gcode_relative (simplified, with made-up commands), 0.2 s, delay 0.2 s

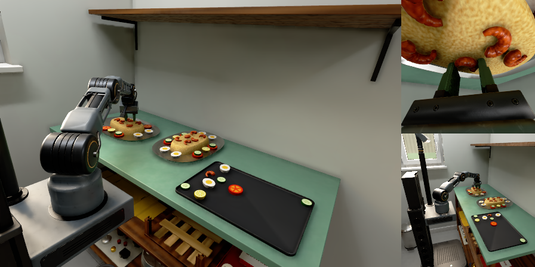R 596 433 61, 24 23 -94, -69 73 0, 35. Base. Camera -196 -584 495, 78 51 -38, 57 -82 8

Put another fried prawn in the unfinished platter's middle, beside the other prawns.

G91 G1 X0.0 Y0.3 Z-0.4 A0.0 B0.0 C0.0 S47.9
